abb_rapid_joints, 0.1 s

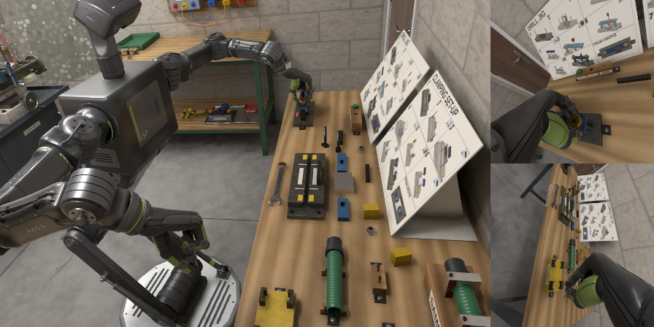R joints 55 85 -33 95 107 -75 -65, 452 -449 202, 35 -20 -91, 40 91 -4, 0, tips 14 37 123, 19 48 125, 6 44 68, -10 41 60, -22 40 55. L joints 70 85 -68 114 55 -81 72, 442 464 101, 0 -1 -100, -75 -66 1, 25, tips 16 -27 124, 24 -67 125, 6 -68 125, -10 -40 62, -21 -39 56. Torso joints 392. Base. Camera 748 -837 703, -34 77 -54, 94 33 -12
T_ROB_R: MoveAbsJ [54.8,84.9,-33.1,95.5,107.5,-75.1,-64.5], vmax, fine, tool0;
T_ROB_R: g_MoveTo 0.0;
T_ROB_R: Set_thumb [13.8,37.3,122.9];
T_ROB_R: Set_index [18.6,48.1,124.7];
T_ROB_R: Set_middle [6.1,43.8,68.1];
T_ROB_R: Set_ring [-9.8,41.4,60.3];
T_ROB_R: Set_little [-21.8,39.6,54.8];
T_ROB_L: MoveAbsJ [70.5,84.5,-68.0,114.1,54.7,-80.7,72.4], vmax, fine, tool0;
T_ROB_L: g_MoveTo 25.3;
T_ROB_L: Set_thumb [15.5,-26.9,123.8];
T_ROB_L: Set_index [24.1,-66.9,125.4];
T_ROB_L: Set_middle [6.3,-67.5,125.0];
T_ROB_L: Set_ring [-9.7,-40.5,61.9];
T_ROB_L: Set_little [-21.2,-39.0,56.0];
Set_torso [392.3];
Set_base [0.0,0.0,0.0];

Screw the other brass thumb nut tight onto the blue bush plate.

T_ROB_R: MoveAbsJ [52.2,84.9,-30.7,95.7,107.4,-74.9,-64.6], vmax, fine, tool0;
T_ROB_R: Set_thumb [14.8,40.3,122.0];
T_ROB_R: Set_index [18.5,51.0,124.6];
T_ROB_R: Set_middle [6.1,43.8,68.0];
T_ROB_R: Set_ring [-10.0,41.6,60.5];
T_ROB_R: Set_little [-21.0,40.1,55.5];
T_ROB_L: MoveAbsJ [77.7,81.3,-75.8,113.8,52.2,-88.5,84.0], vmax, fine, tool0;
T_ROB_L: g_MoveTo 7.3;
T_ROB_L: Set_thumb [17.5,-47.9,117.8];
T_ROB_L: Set_index [22.2,-56.9,122.4];
T_ROB_L: Set_middle [6.3,-57.5,121.0];
T_ROB_L: Set_ring [-9.7,-41.5,60.9];
T_ROB_L: Set_little [-21.2,-40.0,55.0];
Set_torso [394.3];
Set_base [-0.2,0.0,0.0];
